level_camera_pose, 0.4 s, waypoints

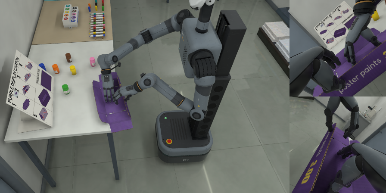R -190 1174 1028, 7 100 -6, 10 -7 -99, 96, tips 17 -18 118, 29 106 123, 6 108 124, -18 107 121. L -118 1122 937, -30 95 -5, 94 30 18, 42, tips 17 -20 123, 26 -78 125, 6 -79 124, -15 -78 121. Base. Camera 1989, 1 76 65, 100 -2 0
R452794507507600494510493401096t500500500i500500500m500500500r500500500 L471781484470595495594530518042t500500500i500500500m500500500r500500500 B500500500

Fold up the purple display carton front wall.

R453797508508600498510497401094t499501500m500488502 L479775483479598495595522522040t501498500m500499500
